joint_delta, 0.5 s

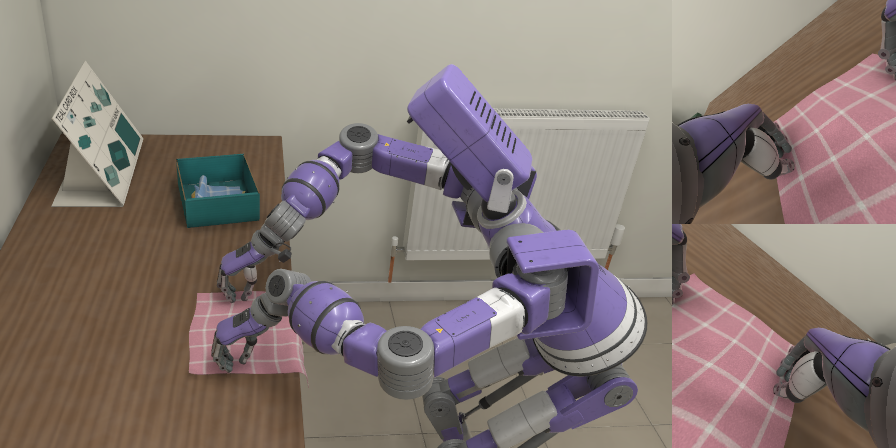R joints 132 32 -109 89 60 -57 71, 657 -103 16, 0 0 -100, 100 0 0, 10, tips 15 34 125, 21 59 125, 4 59 126, -13 60 121. L joints 117 33 -87 89 50 -68 63, 657 103 15, 0 -1 -100, -100 0 0, 11, tips 15 -34 124, 21 -59 125, 4 -59 125, -12 -60 122. Torso joints 275. Base. Camera 608 1202 1051, -11 -84 -54, -99 9 6

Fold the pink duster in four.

R495494502483504506490501t500499500m500500500r500501500 L498494501483502506491501t500500500i500500501m500500500 B500500500
